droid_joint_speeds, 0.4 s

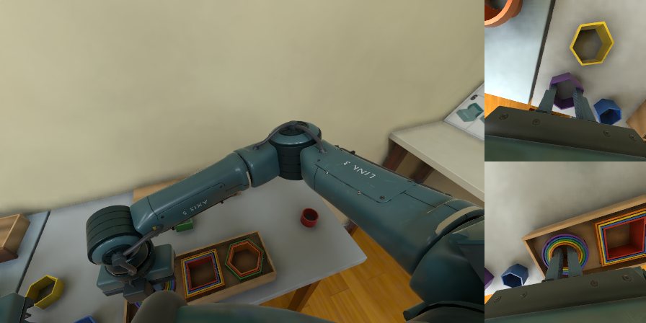R joints 78 -1 -99 100 -104 83 -72, 306 91 30, 0 1 -100, -9 -100 -1, 10. L joints 83 82 -109 132 -108 72 -120, 295 316 22, 0 -1 -100, 11 -99 1, 33. Torso joints 387. Base. Camera 108 -27 502, 71 -24 -66, -32 -95 0

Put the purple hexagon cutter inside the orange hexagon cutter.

[0.09, 0.02, 0.09, 0.07, 0.10, 0.08, 0.02, 0.91, 0.08, 0.06, 0.09, 0.07, 0.12, 0.13, -0.03, 0.66, 0.000, 0.000, 0.000, 0.000]
